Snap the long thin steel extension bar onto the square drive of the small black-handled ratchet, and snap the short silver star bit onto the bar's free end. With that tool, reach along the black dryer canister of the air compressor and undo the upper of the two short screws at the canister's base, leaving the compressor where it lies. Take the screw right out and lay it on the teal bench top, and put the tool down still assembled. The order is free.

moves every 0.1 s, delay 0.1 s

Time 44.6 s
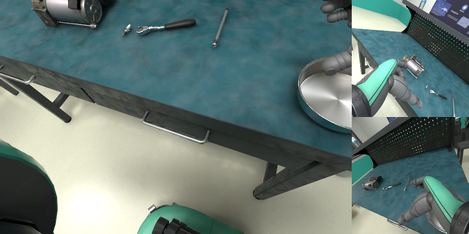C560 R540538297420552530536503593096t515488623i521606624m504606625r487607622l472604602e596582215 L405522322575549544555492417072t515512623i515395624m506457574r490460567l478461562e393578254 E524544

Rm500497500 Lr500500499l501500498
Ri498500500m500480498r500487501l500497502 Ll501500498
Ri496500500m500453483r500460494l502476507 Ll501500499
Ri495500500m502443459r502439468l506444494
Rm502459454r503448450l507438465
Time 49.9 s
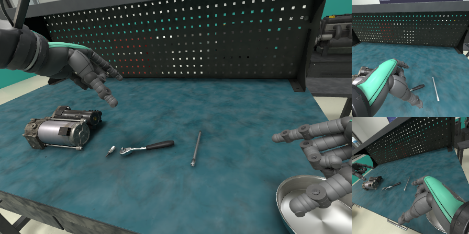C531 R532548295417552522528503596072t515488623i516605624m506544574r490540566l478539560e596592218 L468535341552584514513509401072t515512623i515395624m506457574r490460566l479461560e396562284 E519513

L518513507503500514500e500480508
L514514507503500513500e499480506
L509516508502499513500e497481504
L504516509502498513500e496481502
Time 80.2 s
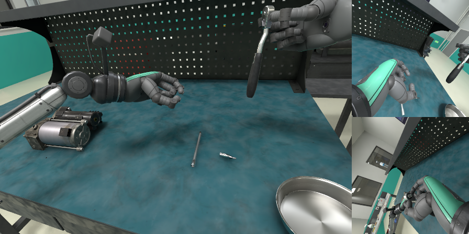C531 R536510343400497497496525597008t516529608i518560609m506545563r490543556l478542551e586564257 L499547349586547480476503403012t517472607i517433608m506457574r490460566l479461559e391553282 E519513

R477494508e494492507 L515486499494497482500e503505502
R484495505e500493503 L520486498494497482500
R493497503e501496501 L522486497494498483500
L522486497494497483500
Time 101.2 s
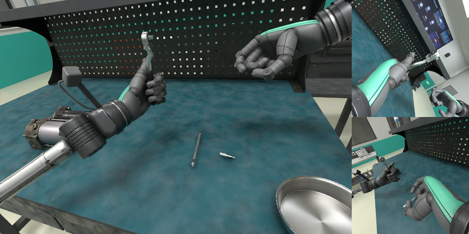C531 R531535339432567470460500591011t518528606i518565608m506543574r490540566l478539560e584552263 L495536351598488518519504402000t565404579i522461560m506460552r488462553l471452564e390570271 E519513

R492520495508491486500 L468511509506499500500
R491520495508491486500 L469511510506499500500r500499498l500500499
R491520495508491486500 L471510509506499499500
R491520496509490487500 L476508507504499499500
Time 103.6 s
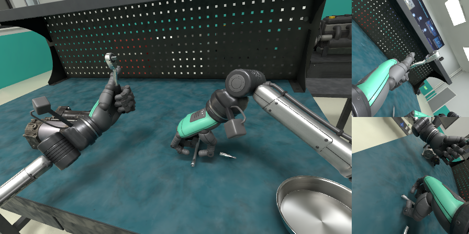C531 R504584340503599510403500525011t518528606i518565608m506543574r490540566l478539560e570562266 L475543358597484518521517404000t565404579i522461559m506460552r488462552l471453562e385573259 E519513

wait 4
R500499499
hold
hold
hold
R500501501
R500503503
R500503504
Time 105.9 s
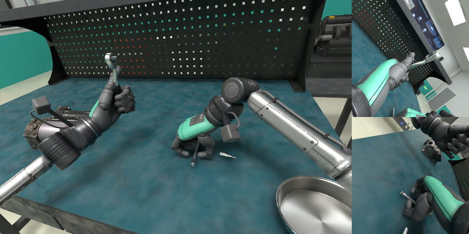C531 R504590345503599510403500525011t518528606i518565608m506543574r490540566l478539560e566562267 L475543358597484518521517404000t565404579i522461559m506460552r488462551l471453562e385573259 E519513

R500505499
R500505500
R500505500
R500499500
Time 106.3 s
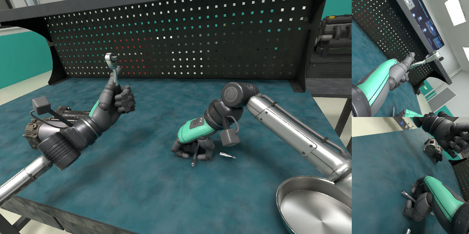C531 R504592345502599510403500525011t518528606i518565607m506543574r490540566l478539560e566563266 L475543358597484518521517404000t565404579i522461559m506460552r488462551l471453562e385574259 E519513

R501499500
Ri499501500
hold
hold
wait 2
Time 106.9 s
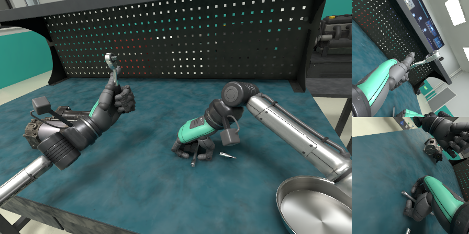C531 R504591345503599510403500525011t518528606i517566607m506543574r490540566l478539560e566563266 L475543358597484518521517404000t565404579i522461559m506460552r488462551l471453562e385573259 E519513

R500500500i500500501
R499501501t500502500i500499501
Rt500505500i501496501
Ri501496500
Ri501495500
R501501500t500502500i500495500
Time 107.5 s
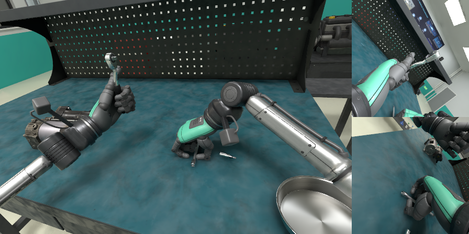C531 R504591345503599510403500525006t518532606i518563608m506543574r490540566l478539560e566563266 L475543358597484518521517404000t565404579i522461559m506460552r488462551l471453562e385573259 E519513

Rt500496500i500496501
Ri500496501
Rt500496500i501496500
Ri501495500
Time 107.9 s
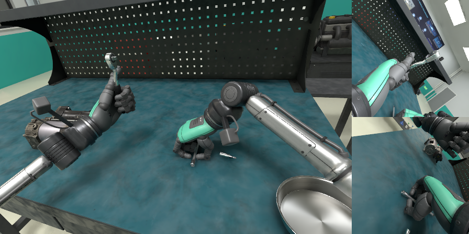C531 R504591345503599510403500525006t518530606i519557608m506543574r490540566l478539560e566563266 L475543358597484518521517404000t565404579i522461559m506460552r488462551l471453562e385573259 E519513

Ri501495500
Ri500496500
Rt500507498i500496498m500500499r500500499l501500499
Rt501515494i502490493m500500497r500500497l501500497
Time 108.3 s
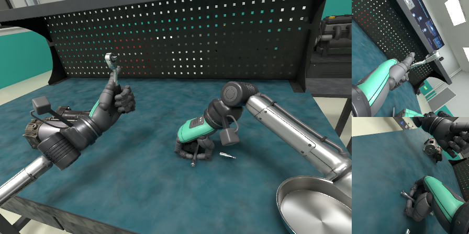C531 R504591345503599510403500525004t518529606i520552607m506543574r490540566l478539560e566563267 L475543358597484518521517404000t565404579i522461559m506460552r488462551l471453562e385573259 E519513

Rt502521489i503485488
Rt502518490m500500497r500500497
Ri504483488m500500497r500500497l501500498
Rt502516492m500500497l501500498
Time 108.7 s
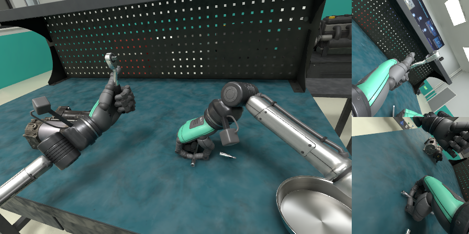C531 R504592345503599510403500525000t518536604i520552606m506543571r490540563l479539557e566563266 L475543358597484518521517404000t565404579i522461559m506460552r488462551l471453562e385573259 E519513

Rm500500497r500500497l500500498
R500501500m500500497r500500497l500500498
hold
Rm500500497r500501497l500501498
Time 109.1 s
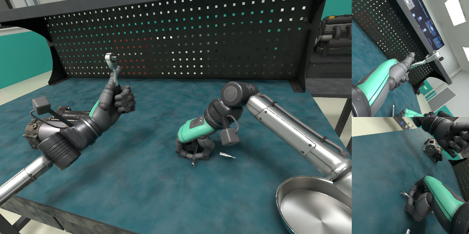C531 R504591345503599510403500525000t517536605i519551607m506544567r490540560l479539554e566563267 L475543358597484518521517404000t565404579i522461559m506460552r488462551l471453562e385574259 E519513

hold
R500498500
R500494500m500501498r499501499l500501499
R500486500501500500500i504482486l500501499
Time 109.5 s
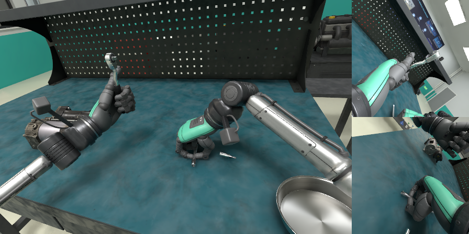C531 R504591345503599510403500525000t517536605i519551608m507544564r490541557l479540552e566563266 L475543358597484518521517404000t565404579i522461559m506460552r488462551l471453562e385573259 E519513

R500479499
R502475499501503500500m500501499r500502499l500501499
R504475498501507500500
R507476497501512501500
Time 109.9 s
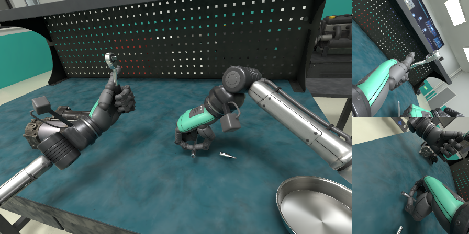C531 R504582345503599511404500528000t517536605i519551608m507545563r490542556l478542551e566560267 L475543358597484518520517404000t565404579i522461559m506460552r488462551l471453562e385573259 E519513

R509476497501516501500
R510476497501517501500
R510477497501518501500
R511478497502518501500
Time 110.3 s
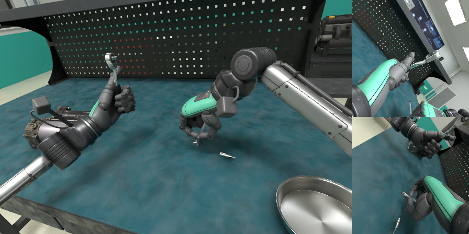C531 R508572344504599512413498550000t517536605i519551608m507545562r490543556l478542551e572558266 L475543358597484518520517404000t565404579i522461559m506460552r488462551l471453562e385573259 E519513

R511477497502518501500 L501500499
R511477497501518500500 L505500498
R510477497501518500500 L509500496499499500500
R510477497502518501500 L514502495498498501500
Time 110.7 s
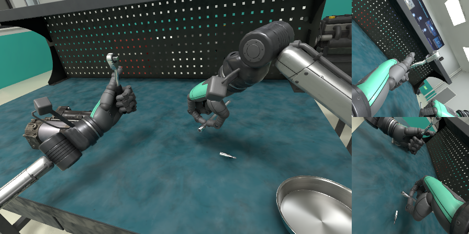C531 R513562343507599513430495572000t517536605i519551608m507545562r490543556l478542551e576556265 L476543358597484518521516404000t565404579i522461559m506460552r488462551l471453562e386574259 E519513

R510477496502518501500i504482485e507487500 L520502493498497501500
R511477497501518501500 L522502492497497501500
R511478497501518500500 L523503492497497501500
R510478497501518500500 L523504492497497501500
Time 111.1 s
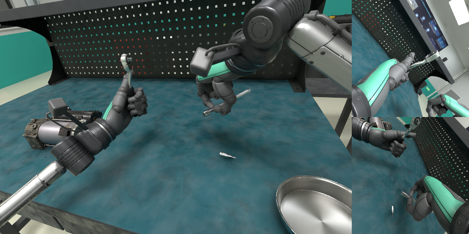C531 R518552342508599514453492588000t517536605i519551608m507545562r490543556l478542551e579551265 L484545355596486523525513404000t565404579i522461559m506460552r488462551l471453562e389579261 E519513

R510477497501518500500 L523504492497497501500
R510477497502518501500t503515492e501481502 L523503492497497501500
R510477497502518501500e504475500 L523503492498497501500
R511478497501518500500e503472499 L523503492498497501500
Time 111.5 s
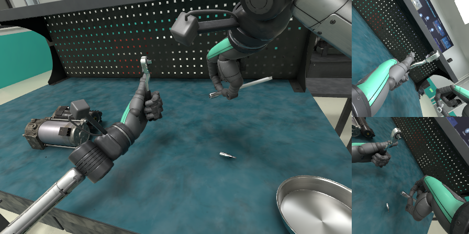C531 R523542341511598514478489597000t518536605i519551608m507545562r490543556l478542551e579544266 L494546352595488528529509405000t565404579i522461559m506460552r488462551l471453562e396586263 E519513

R510477497501518500500e501471499 L523503492497497501500e518511506
R508479497501517500500e500472498 L522503492497497501500
R506481498501515500500e498473498 L522503492497497501500
R502485499501511500500e496478499 L523503492497497501500
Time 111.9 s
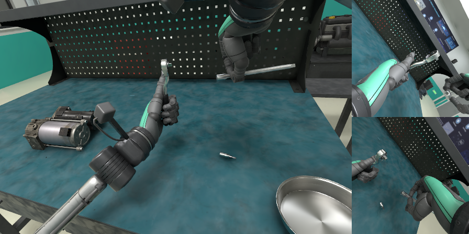C531 R527532340514598512507487599000t518536605i519551608m507545562r490543556l478542551e580529265 L505549348594490533534505406000t565404579i522461559m506460552r488462551l471453562e407593265 E519513

R496491500501507500500i505482484e494484500 L523503492498497501500
R491496500e493489501 L522503492498497501500
R489497500500501500500e494490500 L520501492498497501500
R491499501e495492500 L516502494498498501500
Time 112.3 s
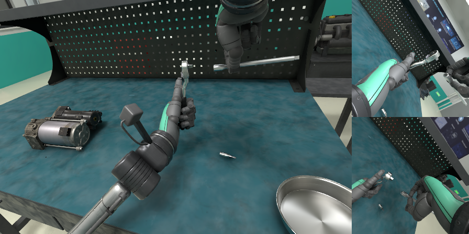C531 R525530340514598512514486598000t518536605i519551608m507545562r490543556l478542551e577524265 L514550345592492538538503407000t565404579i522461559m506460552r488462551l471453562e416597266 E519513

R494499501e498494499 L511501496
R496500500e498496500 L506501498499500500500
Re499498500 L502500499
hold
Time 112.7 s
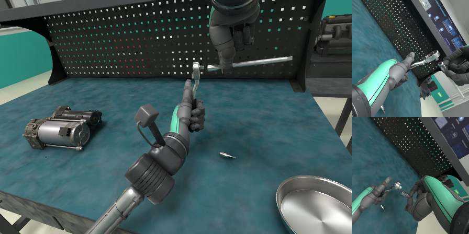C531 R522529340514598512514486598000t518536605i519551608m507545562r490543556l478542551e576521265 L518551344592493539539501408000t565404579i522461559m506460552r488462551l471453562e421600267 E519513

hold
hold
R500500500501500501500 L499499499499500501500
R500500501503501502500 L499499497497500501500
R500499503504501502500 L500499495495500501500
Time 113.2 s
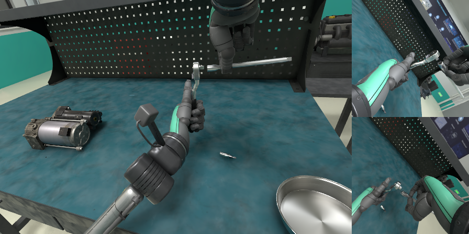C531 R522530340513598513514485598000t518536605i519551608m507545562r490543556l478542551e576521265 L518551344592494539539500408000t565404579i522461559m506460552r488462551l471453562e421599267 E519513

R500499503504501502500t503515493i505482483 L500499494493500501500
R500500502504502502500 L499498494493500501500
R500500502503502502500 L499498494493500502500
L499499495495500502500
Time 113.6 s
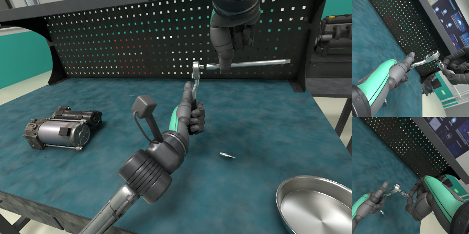C531 R522530342511598519517480596000t518536605i519551608m507545562r490543556l478542551e577523265 L517551342592499540539492408000t565404579i522461559m506460552r488462551l471453562e421599268 E519513

L500499496497500501500
L500499498498500500500
hold
hold
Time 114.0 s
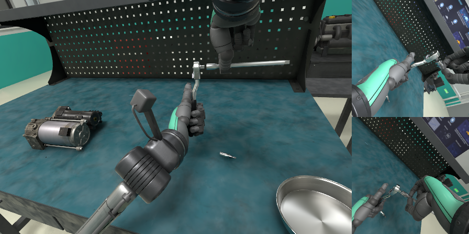C531 R522530342510598519518479596000t518536605i519551608m507545562r490543556l478542551e578523265 L517551340592501540539487409000t565404579i522461559m506460552r488462551l471453562e422598269 E519513

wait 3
R499498499
hold
R498499500
hold
R498499500t502514494
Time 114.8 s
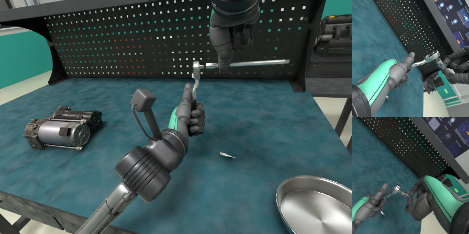C531 R522529342510598519517479596000t518536605i519551608m507545562r490543556l478542551e577523265 L517551340592501540539488409000t565404579i522461559m506460552r488462551l471453562e422598270 E519513

R497499500
R497499500
R497500500
R497500499 Lm499498502r499499500
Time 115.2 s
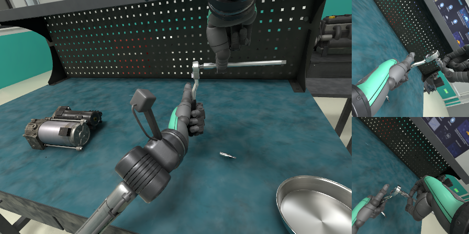C531 R521529342510598519518479596000t517536605i519551608m507545562r490543556l478542551e576523266 L517551341592501540539487409000t565404579i522461559m506460552r488462551l471453562e422598269 E519513

R496499499 Li500498499
R496499500
Lm500498501l500500499
Li500498498m500496500r500498496l500500498
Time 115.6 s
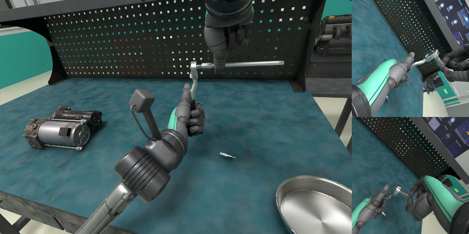C531 R520529343510598519518479596000t517536605i519551608m507545562r490543556l478542551e575523266 L517551341592501540539487409000t565404579i522460559m505461552r488462552l471454562e422598269 E519513

Ri505481481
hold
hold
R499500499 Ll500500498
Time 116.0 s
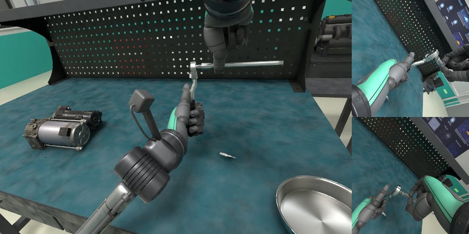C531 R520529343510598519518479596000t517536605i519551607m507545562r490543556l478542551e575523266 L517551341592500540539487409000t565404579i522460558m506460551r488462551l471454562e422598269 E519513

R501500499
R503500499 Lr500498497
R505500499
R505500499
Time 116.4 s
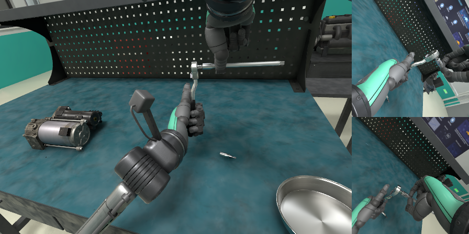C531 R520530343510598519518479596000t517535605i519551607m507545562r490543556l478542551e576523266 L517551340592500540539487409000t565404579i522460558m506460551r488462550l471454561e422598269 E519513

R504499499
Lm499497502r499499498
hold
hold
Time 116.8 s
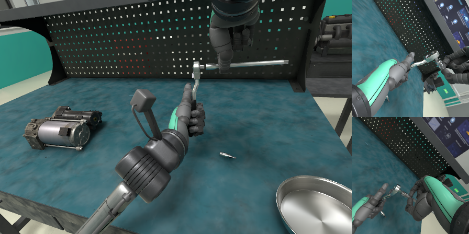C531 R522530342510598519517479596000t517535605i519551607m507545562r490543556l478542551e577523265 L517551340592501540539487409000t565404579i522460558m506461551r488462550l471454560e422598269 E519513

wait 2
R500499501
hold
R499500501
hold
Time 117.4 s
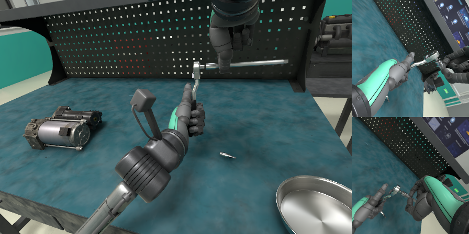C531 R522530343510598519517479596000t517535605i519551607m507545562r490543556l478542551e577523265 L517551340592501540539488409000t565404579i522460558m506461551r488462550l471454560e422598269 E519513

R499499500t503514495i505482481
R498499499
R497499499
R497499500
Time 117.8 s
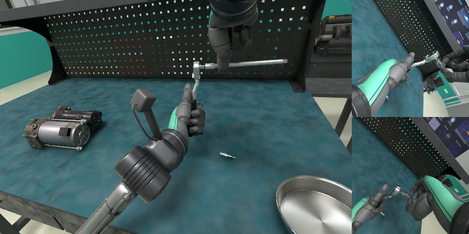C531 R521530343510598519518479596000t517535606i519551607m507545562r490543556l478542551e577523266 L517551340592501540539488409000t565404579i522460558m506461551r488462550l471454560e422598269 E519513

R497499500
R497499500 Lm500498502r500499501
R496499500
R496500500 Lr500498500
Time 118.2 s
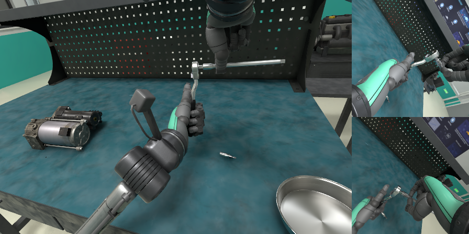C531 R520530343510598519518479596000t517535606i519551607m507545562r490543556l478542551e576523266 L517551341592501540539487409000t565404579i522460558m506461551r488462550l471454560e422598269 E519513

Lr500498500
Lm499496501r500498496l500500498
hold
hold
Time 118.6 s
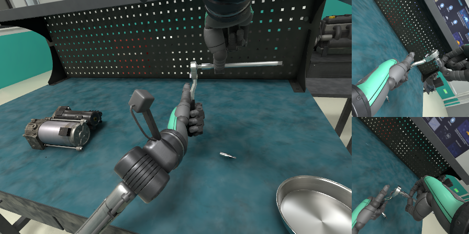C531 R520530343510598519518479596000t517535606i519551607m507545562r490543556l478542551e575523266 L517551341592500540539487409000t565404579i522460558m506461552r488462551l471455561e422598269 E519513

R500499498
R501499498
R501499498
R501499498
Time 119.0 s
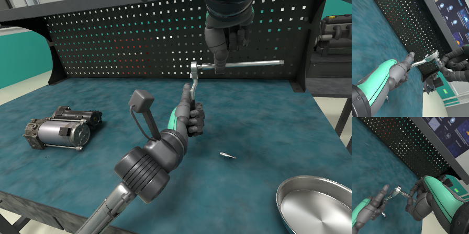C531 R520530343510598519518479596000t517535606i519551607m507545562r490543556l478542551e576523266 L517550340592500540539487409000t564404579i522460558m506461551r488462549l471455560e422598269 E519513

R501499498 Ll500500498
hold
Lm500497502r499499498
R499499500
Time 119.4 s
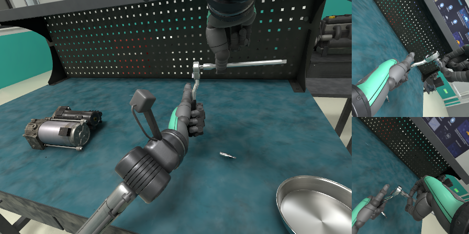C531 R521530343510598519517479596000t518535606i519551607m507545562r490543556l478542551e576523266 L517551340592501540539487409000t565404579i522460558m506461551r488462549l471455559e422598269 E519513

R498499501
R497499500
R497500500 Lm499498502r500499501
R498500500
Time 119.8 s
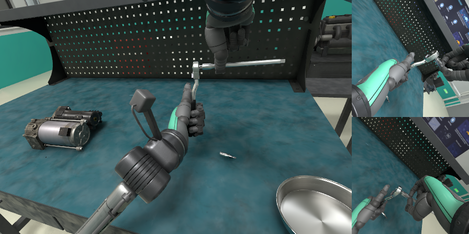C531 R520530343510598519518479596000t518535606i519551607m507545562r490543556l478542551e576523266 L517551340592501540539487409000t565404579i522460558m506461551r488462549l471455559e422598269 E519513

hold
R499499500
Lm500496501r500498497
Lr500498496
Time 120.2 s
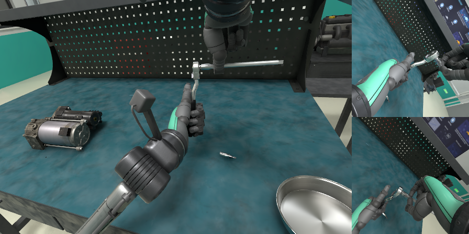C531 R519530343510598519517479596000t518535606i519551607m507545562r490543556l478542551e575523266 L517551340592501540539487409000t565404579i522460558m506461552r488462550l471455559e422598269 E519513

hold
R498499499 L500500499500500503500
R496499500 L500500499501501504500
R494499500 L501500499501502505500l500500498
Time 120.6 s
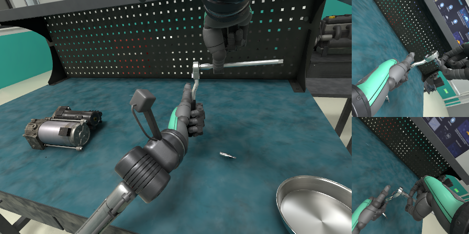C531 R519530343510598519518479596000t518535606i519551607m507545562r490543556l478542551e575523266 L517551340592502540540488409000t565404579i522460558m506461551r488462549l471455559e421598270 E519513

R493500500 L502501499500502505500
R492500500 L502501499501501506500i500498499
R491499500 L503501498501501507500
R490499499 L504501498501502507500
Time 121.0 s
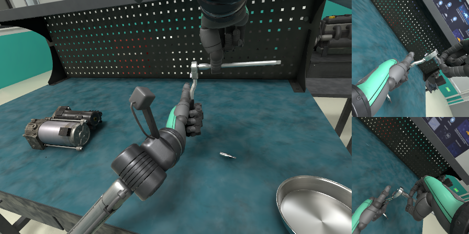C531 R518530344510598519518479596000t517535606i519551607m507545562r490543556l478542551e574523267 L516551341592505539539490408000t564403578i522460558m506461551r488462549l471456559e419597270 E519513

R490499499e494495501 L505502498501502507500i500498499
R491500499t506514495i505481480 L506502498501502507500
hold
Li500498499
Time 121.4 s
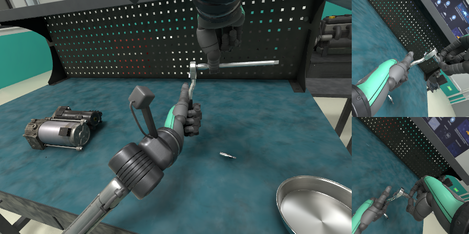C531 R517530344510598519518479596000t515535606i519551607m507545562r490543556l478542551e573522267 L516552341592508538538492408000t563402576i522460558m506461551r488462549l471456559e418596271 E519513

Rt505518489i504484487
R492499499
R490499499 L506502498501501508500
R488499499 L506502497501502510500e498490513
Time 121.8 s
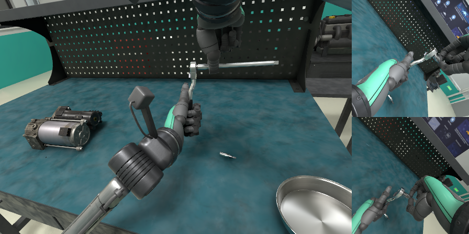C531 R517530344510598519518479596000t514536605i519551608m507545562r490543556l478542551e572522267 L516552341592508537538492408000t563402576i523460558m506461551r488462549l471456559e418596271 E519513

R487499499 L507502497501503511500e497489514
R487499499 L506502498501502511500e498490512
hold
L509502497
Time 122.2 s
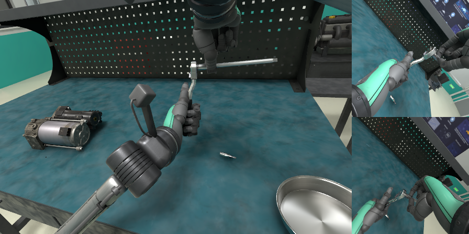C531 R515530344510598519519479596000t513536605i519551608m507545562r490543556l478542551e571522267 L515552341592512537538494408000t563401575i523459558m506461551r488462549l472457560e416594272 E519513

Li500498499
L509502498
R489499498
R487499498 L508502497501503511500
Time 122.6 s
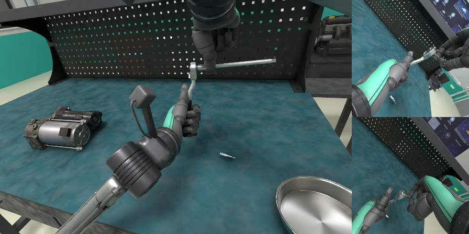C531 R515530345510598519519479596000t513536605i519551608m507545562r490543556l478542551e571522267 L515552341592512537538494408000t563401575i523459558m506461551r488462549l472457560e416594272 E519513

R484499499 L509503497501504514500
R482499499 L509503497501504515500r499498497
R480499498 L510504497502504515500
hold
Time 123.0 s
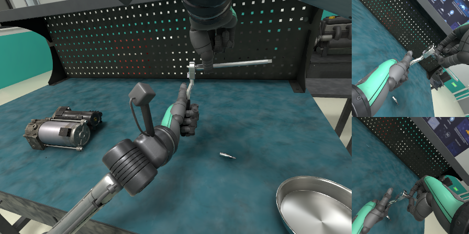C531 R514530345510598519520479596000t513537605i519552608m507545562r490543556l478542551e569521268 L514553340592516536537498407000t562399573i523459558m506461552r488463549l472457562e414592273 E519513

hold
hold
R483499497500500499500 L513504498500503514500
R481499497500504499500 L513505498500504515500
